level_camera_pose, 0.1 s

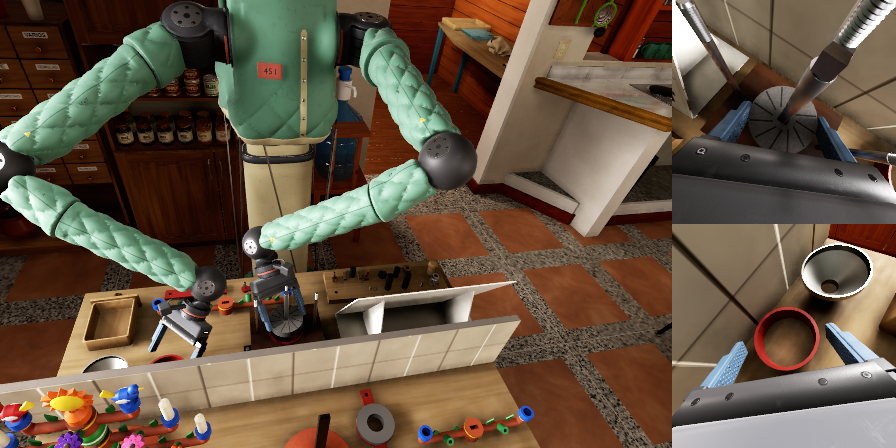R -332 903 504, -39 71 -59, -84 0 55, 110. L -59 853 607, 38 74 -55, -83 0 -56, 87. Base. Camera 975, 6 65 76, 100 -9 0
R417726376461571441416500555110 L485713402538574445417500444087 B500500500

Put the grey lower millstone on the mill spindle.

L486714402538574444417500444076
